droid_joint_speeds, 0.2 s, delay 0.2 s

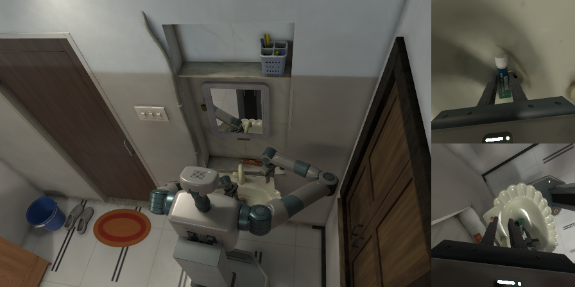R joints 68 46 -84 117 -109 88 12, 516 -218 1037, 0 0 -100, -85 52 0, 29. L joints 33 18 -76 81 44 -67 -44, 459 13 725, -3 -18 -98, 97 -25 1, 33. Torso joints 921. Base. Camera -476 -379 2827, 54 25 -80, 24 -96 -14

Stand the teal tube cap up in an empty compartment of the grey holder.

[0.00, 0.00, 0.00, 0.00, 0.00, 0.00, 0.00, 0.77, 0.01, 0.22, -0.19, 0.75, -0.50, -0.19, 0.07, 0.77, 0.000, 0.000, 0.000, 0.00]
